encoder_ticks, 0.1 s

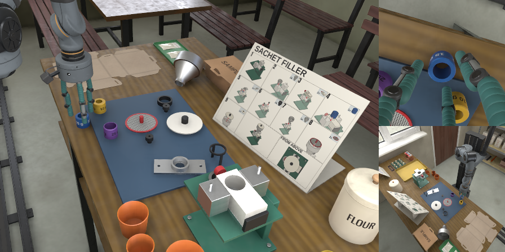R joints -6 -43 57 116 -4 8 -5, 425 259 48, 0 -1 -100, -81 58 0, 57. Torso joints 927. Base. Camera 206 -679 710, 45 66 -60, 85 -52 7
1979,1553,2699,3373,2005,2134,1994,57,927,0,0,2048

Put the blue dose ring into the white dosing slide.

1991,1541,2700,3377,2066,2122,1940,17,927,0,0,2048
